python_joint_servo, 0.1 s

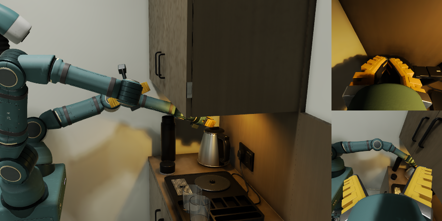R joints 14 2 3 104 56 86 49, 451 -170 472, 8 97 -24, 93 1 38, 87. L joints 4 65 6 43 85 -22 64, 908 265 217, 88 25 -40, 19 -96 -19, 0. Torso joints 169. Camera 341 -1384 733, 19 95 -25, 98 -20 0
right.servo_j([0.248, 0.033, 0.046, 1.809, 0.976, 1.502, 0.855])
right.gripper.move(0.087)
left.servo_j([0.070, 1.137, 0.108, 0.754, 1.480, -0.390, 1.119])
left.gripper.move(0.000)
torso.move(0.169)

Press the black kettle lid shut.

right.servo_j([0.248, 0.036, 0.046, 1.806, 0.975, 1.502, 0.856])
left.servo_j([0.073, 1.154, 0.105, 0.747, 1.477, -0.386, 1.118])
